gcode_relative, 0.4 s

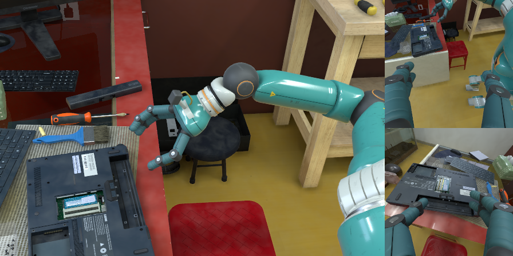R 449 -472 153, 78 24 -57, 41 -89 19, 80, tips 0 -49 145, 12 48 147, -12 48 147. L 370 55 274, -1 -79 -61, -100 7 -7, 126, tips 0 75 145, 12 -74 147, -12 -74 147. Camera 365 260 811, -1 -77 -64, -100 -3 5

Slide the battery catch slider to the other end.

M2
